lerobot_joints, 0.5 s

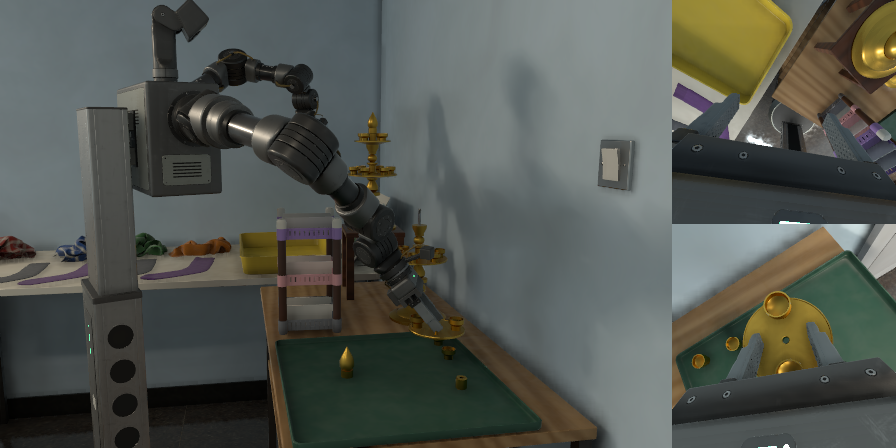R joints 37 82 -77 103 -22 -44 130, 434 -643 139, 48 -42 -77, -66 -75 0, 58. L joints 124 22 -125 84 -72 33 148, 588 243 438, 0 0 -100, 0 -100 0, 110. Torso joints 845. Base. Camera -354 -1553 545, 50 85 -16, 86 -51 0
{"right_j1.pos": 37.2, "right_j2.pos": 82.4, "right_j3.pos": -76.9, "right_j4.pos": 102.7, "right_j5.pos": -22.2, "right_j6.pos": -44.4, "right_j7.pos": 130.3, "right_grip.pos": 52, "left_j1.pos": 123.6, "left_j2.pos": 21.5, "left_j3.pos": -125.0, "left_j4.pos": 84.4, "left_j5.pos": -72.1, "left_j6.pos": 32.9, "left_j7.pos": 148.4, "left_grip.pos": 100, "t1.pos": 844.7, "forward.pos": 0.0, "left.pos": 0.0, "turn_left.pos": 0.0}

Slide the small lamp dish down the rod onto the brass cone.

{"right_j1.pos": 48.8, "right_j2.pos": 80.0, "right_j3.pos": -75.8, "right_j4.pos": 108.4, "right_j5.pos": -32.6, "right_j6.pos": -42.1, "right_j7.pos": 123.3, "right_grip.pos": 57, "left_j1.pos": 123.6, "left_j2.pos": 21.7, "left_j3.pos": -124.9, "left_j4.pos": 84.6, "left_j5.pos": -72.0, "left_j6.pos": 32.8, "left_j7.pos": 148.5, "left_grip.pos": 100, "t1.pos": 845.0, "forward.pos": 0.0, "left.pos": 0.0, "turn_left.pos": 0.0}
